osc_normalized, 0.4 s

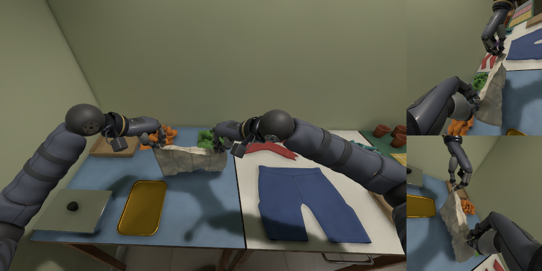R 505 -49 225, 13 13 -98, 70 69 18, 0, tips 14 41 125, 24 50 126, 5 50 126, -10 43 56, -22 42 51. L 513 156 233, 13 -14 -98, -69 69 -19, 0, tips 16 -44 122, 23 -57 125, 5 -53 124, -10 -43 55, -22 -42 51. Base. Head 0 43. Camera 133 1 634, 73 1 -68, 1 -100 0

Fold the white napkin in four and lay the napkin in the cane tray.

[-0.020, -0.166, 0.200, 0.041, -0.038, -0.003, 1.00, 0.000, 0.000, 0.000, 0.000, 0.000, 0.000, 0.000, 0.000, 0.000, 0.000, 0.000, 0.000, 0.000, 0.000, 0.000, -0.037, -0.145, 0.173, -0.029, -0.041, -0.001, 1.00, 0.000, 0.000, 0.000, 0.000, 0.000, 0.000, 0.000, 0.000, 0.000, 0.000, 0.000, 0.000, 0.000, 0.000, 0.000, 0.000, 0.000, 0.000, 0.000, 0.000]
